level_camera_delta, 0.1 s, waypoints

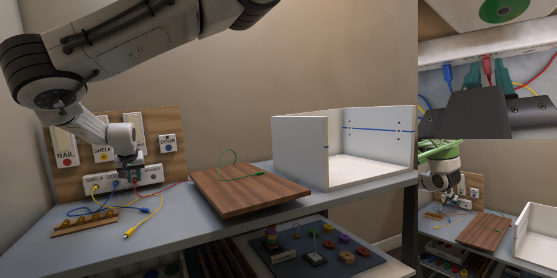R -318 233 762, -16 82 55, 96 0 28, 26. Base. Camera 305, -1 14 99, 100 10 0

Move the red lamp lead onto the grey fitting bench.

R513474483499500500500 B501500500
